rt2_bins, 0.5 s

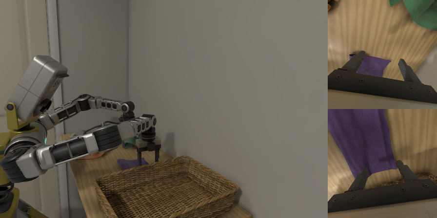R 546 -126 60, 3 0 -100, 100 2 3, 75. L 533 95 80, 10 -9 -99, 99 7 10, 90. Base. Camera 181 -1028 532, 43 88 -21, 90 -43 4

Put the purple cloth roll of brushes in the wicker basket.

0 108 145 138 128 133 131 81 97 187 151 102 124 134 47 128 128 128
